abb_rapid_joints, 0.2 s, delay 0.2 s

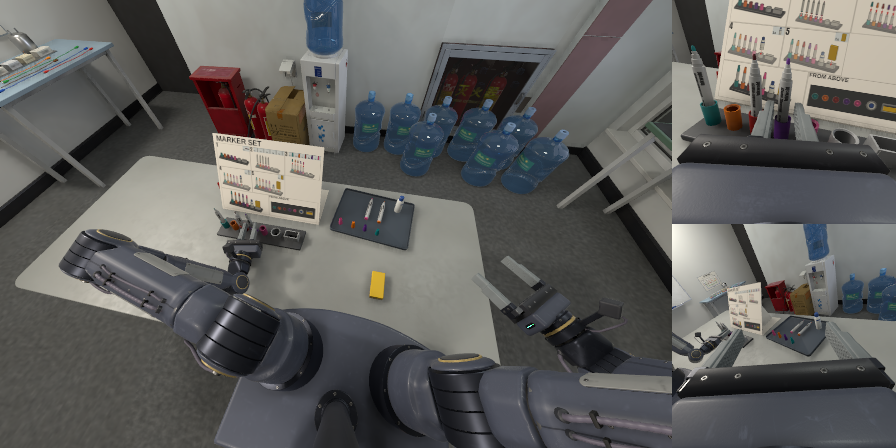R joints 67 8 0 136 65 84 33, 313 -279 288, 73 68 -11, 64 -73 -24, 110. L joints 79 65 17 121 -55 -83 148, 405 436 66, 97 25 -5, 25 -97 0, 26. Torso joints 497. Base. Head 14 56. Camera 41 18 759, 54 14 -83, 24 -97 0
T_ROB_R: MoveAbsJ [67.5,8.0,0.3,135.8,65.1,83.6,33.5], vmax, fine, tool0;
T_ROB_R: g_MoveTo 110.0;
T_ROB_L: MoveAbsJ [78.6,64.7,16.9,121.5,-55.4,-82.5,147.8], vmax, fine, tool0;
T_ROB_L: g_MoveTo 26.0;
Set_torso [497.0];
Set_base [0.0,0.0,0.0];
Set_head [14.0,56.0];

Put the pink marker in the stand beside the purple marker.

T_ROB_L: MoveAbsJ [76.0,58.7,18.4,136.4,-45.1,-81.5,138.5], vmax, fine, tool0;
T_ROB_L: g_MoveTo 39.0;
Set_base [0.1,-0.1,0.0];
Set_head [13.9,55.9];
